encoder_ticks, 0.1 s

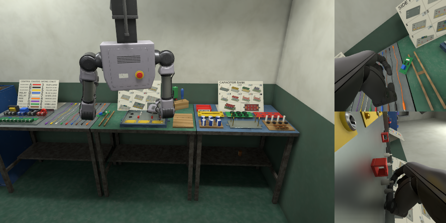R joints -9 0 93 62 -29 -118, 500 -182 816, 78 -13 -61, 37 88 29, 2, tips 16 34 108, 22 57 110, 5 45 63, -12 43 56, -28 40 51. L joints 3 11 124 9 -90 6, 461 309 1006, 0 1 -100, -100 0 0, 9, tips 15 -29 108, 22 -63 110, 5 -44 74, -11 -40 66, -27 -38 60. Torso joints 552. Base. Camera -1263 21 1599, 90 -17 -40, -20 -98 -1
1947,2052,3111,2750,1719,705,2,16,34,108,22,57,110,5,45,63,-12,43,56,-28,40,51,2079,2175,3461,2150,1028,2115,9,15,-29,108,22,-63,110,5,-44,74,-11,-40,66,-27,-38,60,552,0,0,2048

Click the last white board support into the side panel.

1947,2052,3111,2750,1719,705,4,16,32,108,22,58,110,5,44,64,-12,42,56,-27,39,51,2079,2175,3461,2150,1028,2115,9,15,-30,108,22,-63,110,5,-43,73,-11,-40,65,-27,-38,59,552,0,0,2048
